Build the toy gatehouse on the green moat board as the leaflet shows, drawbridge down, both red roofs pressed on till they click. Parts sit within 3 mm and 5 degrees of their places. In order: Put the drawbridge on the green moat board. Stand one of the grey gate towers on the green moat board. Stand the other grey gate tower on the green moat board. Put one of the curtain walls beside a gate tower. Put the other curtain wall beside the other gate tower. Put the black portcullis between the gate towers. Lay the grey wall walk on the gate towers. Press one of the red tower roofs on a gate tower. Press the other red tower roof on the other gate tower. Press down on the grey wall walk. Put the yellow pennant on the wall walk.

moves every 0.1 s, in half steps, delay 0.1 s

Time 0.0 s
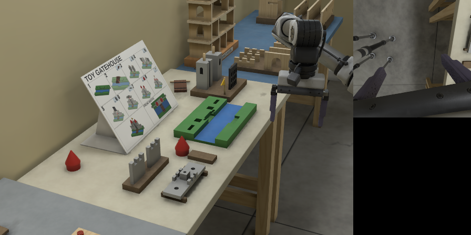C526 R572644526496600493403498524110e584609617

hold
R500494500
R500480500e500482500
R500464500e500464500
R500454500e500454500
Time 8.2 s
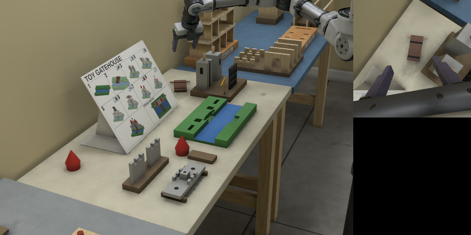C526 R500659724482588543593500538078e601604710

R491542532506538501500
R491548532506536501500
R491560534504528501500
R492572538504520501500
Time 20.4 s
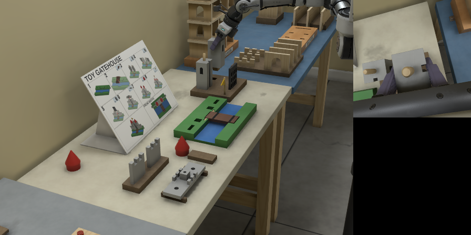C526 R533666745454586523544500590050e650608721

R519410440
R511422426e512462486
R503432415e501476492
R493450404e487484496
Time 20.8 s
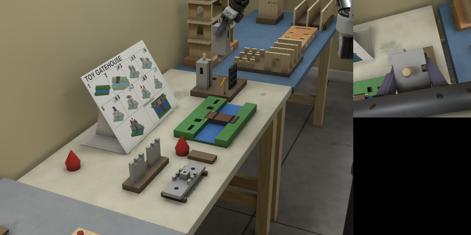C526 R537645731454586523544500590050e655598718

R486464397e472502504
R480480394e460500504
R476494392e449490500
R472506393e438508505
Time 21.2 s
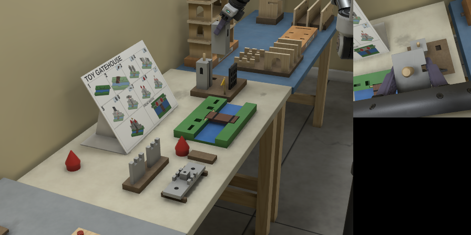C526 R534638709454586523545500590050e650596718

R468514396e428512505
R467522400
R465528400
R465534402
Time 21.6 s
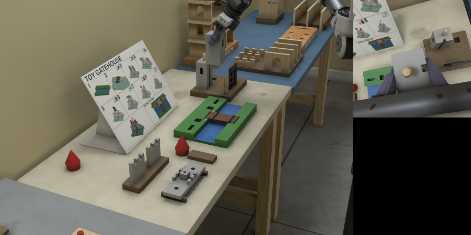C526 R527642686454586523545500590050e636596718

R463538404
R464544408498500500500
R464548410
R462554413
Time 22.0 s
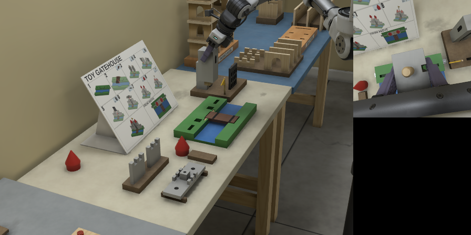C526 R519651666454586522545501589050e617594713

R463558417
R467562428
R473562439
R482554460
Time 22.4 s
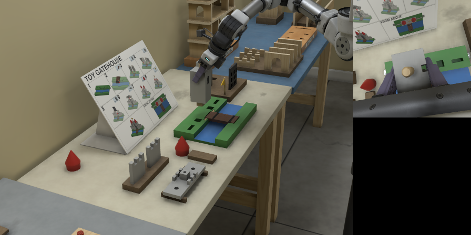C526 R512665649454586522545500590050e598598706

R491542479
R497522492
hold
hold
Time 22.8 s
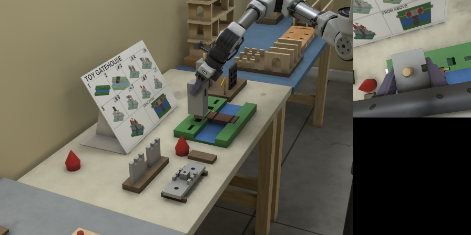C526 R510672644454586522544501590050e591603703

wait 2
R500508502
R500516502
R500518502
R500516500
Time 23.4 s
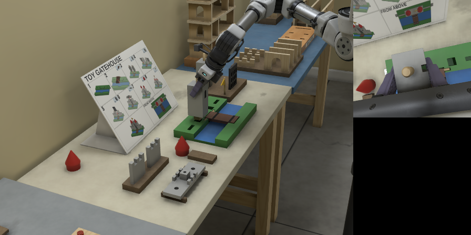C526 R510675645454586522544501590050e590604703

R500516500
R500518500
R500520498
R500518498
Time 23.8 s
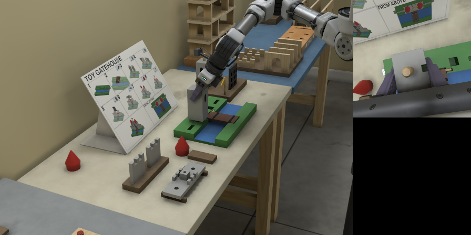C526 R510679645454586522544501590050e590606703

R500510498
hold
hold
R500500500500500498522
hold
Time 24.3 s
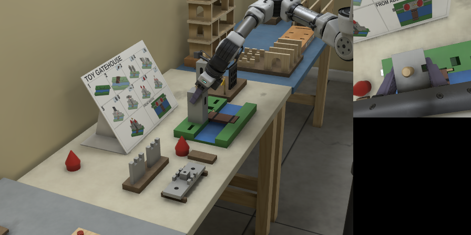C526 R510681644454586523544500590050e589607703

hold
hold
hold
hold
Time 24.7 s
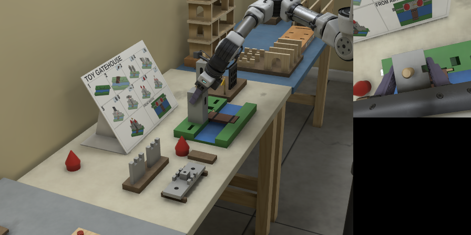C526 R510681644454586523544500590055e589607703

hold
hold
R500492500
R500476500
R502452500
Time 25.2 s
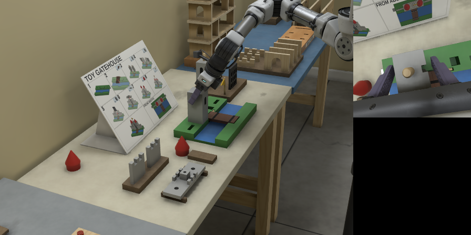C526 R510680644455586523544500590072e589607703

R502428500
R501418508500496500500
R501418522500488500500
R503432536500478500500
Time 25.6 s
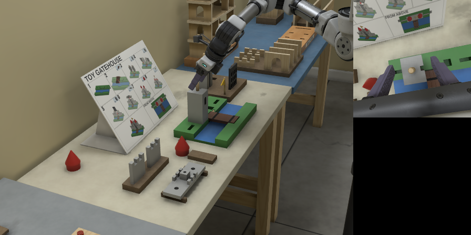C526 R510664646454586522542500591072e592600703

R505450544500468500500
R504468550500464500500
R504478554500464502500
R504484556500462502500
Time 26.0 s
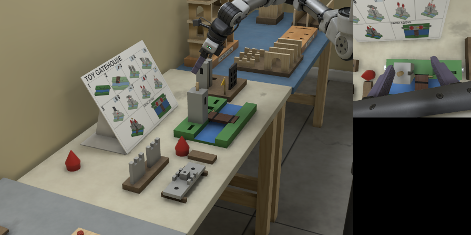C526 R511654656450586510520500598072e605598710

R505490558500462500500
R507494560500464500500
R507498560500464500500
R507500558500462500500
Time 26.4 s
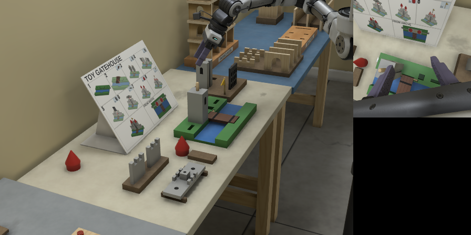C526 R512652667449586498496500600072e619605717

R507502558500462500500
R507504560500464502500
R509506559500464502500
R509508557500462500500
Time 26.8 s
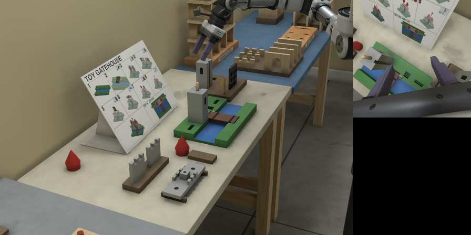C526 R513653681452586482466501594072e627613721

R509510557502462500500
R509512557502462500500
R509512557500464500500
R509514557500464500500
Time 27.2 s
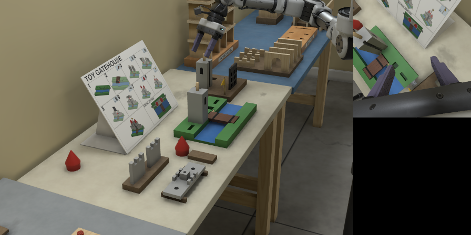C526 R515655692458586471444501583072e629621722

R511516557500462502500
R511518557500462502500
R509520557502464500500
R509524559502466500500
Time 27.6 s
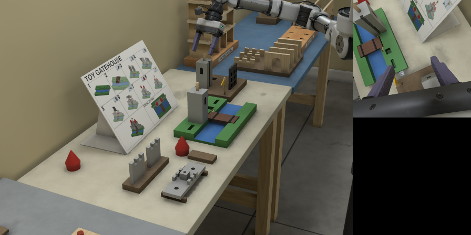C526 R517658704467585459423501564072e626627722

R510530565500470500500
R510542563500478502500
R506558552
R503566534502498500500
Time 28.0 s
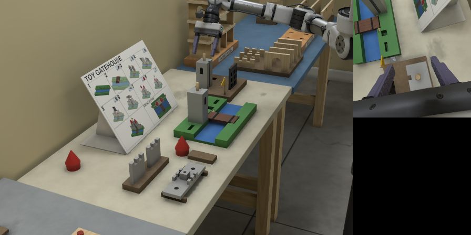C526 R520667719477585453410501544072e619629720

R502566514
R500556502
R500542500
R500526500
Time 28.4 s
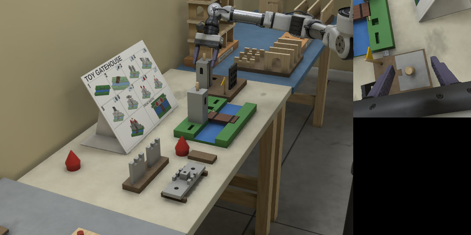C526 R520679722478585453410501544072e619636720

R500512500
hold
hold
R500500500500500500466
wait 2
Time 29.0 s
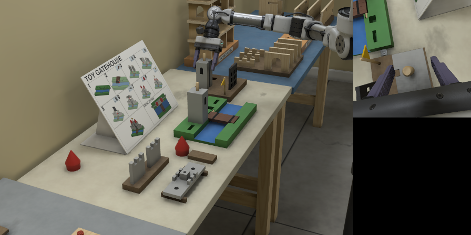C526 R520682722478586453410501544072e619637719

hold
hold
hold
R500496500
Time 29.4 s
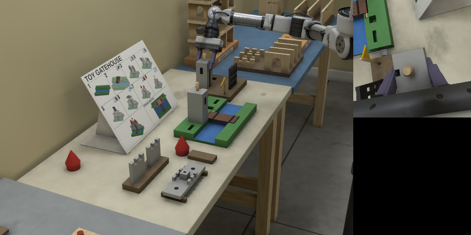C526 R520682722478586453410501544050e619637719

R500482500
R500464500
R499444494500502500500
R500436486500506500500
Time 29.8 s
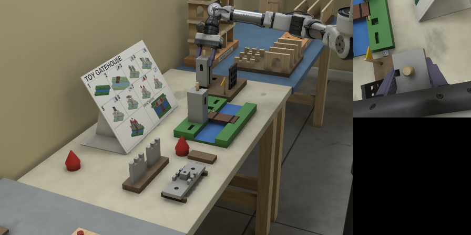C526 R520678722477586453410501545050e619636720

R500446476500518500500
R501464467500530500500
R501476464498536500500
R500482462498538500500
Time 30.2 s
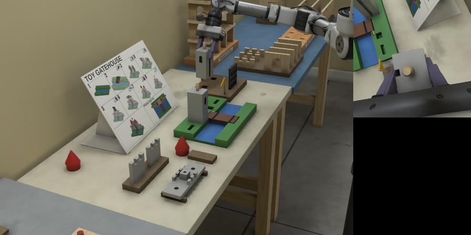C526 R520667716470586458419500559050e624631721

R500488462498538500500
R500490462500538500500
R500494462500538498500
R500496460500538500500
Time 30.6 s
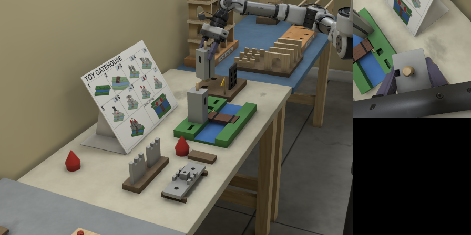C526 R520665708459586468439500579050e633630723

R500496460498538500500
R502498461498538500500
R502500461500538500500
R502500459500538498500
